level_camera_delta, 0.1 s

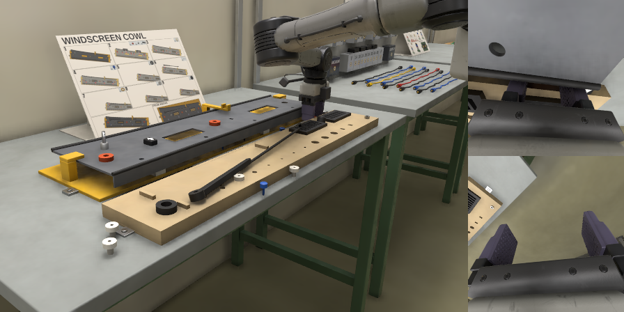R 623 25 1476, 0 100 0, 93 0 38, 94. L 250 344 1324, 0 100 0, 62 0 78, 45. Base. Camera 344, 1 34 94, 100 -2 0

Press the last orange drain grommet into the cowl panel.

R500500500 L500500500500500500460 B500500500
